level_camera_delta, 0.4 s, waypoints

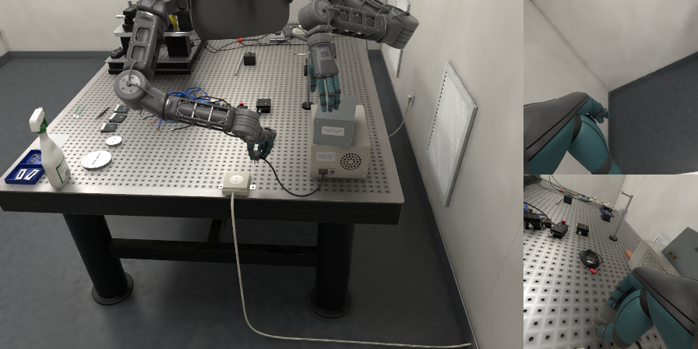R -52 843 1210, -14 98 11, 57 -1 82, 27, tips 17 27 124, 20 69 126, 4 68 125, -12 61 122. L 138 572 1086, 0 100 0, -21 0 98, 96, tips 15 12 123, 21 -106 124, 4 -106 125, -13 -107 122. Base. Camera 941, -2 61 79, 100 4 0

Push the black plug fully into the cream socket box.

R457500464501448500485t503551470i500462482m500479491r500500500 L500500500 B500500500
